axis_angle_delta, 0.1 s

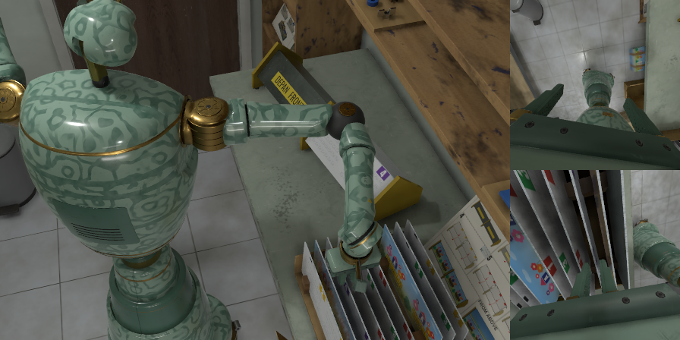R -163 -595 168, 9 3 -100, -40 92 0, 18. L 370 122 394, 0 0 -100, 0 -100 0, 110. Base. Camera -908 -519 1357, 66 12 -74, 16 -99 -2

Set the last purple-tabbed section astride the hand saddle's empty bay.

right position: -2.1 -0.9 -2.9; rotation: -0.97 0.23 -0.04 1.0
left position: 0.0 0.0 0.0
base: 0.0 0.0 0.0
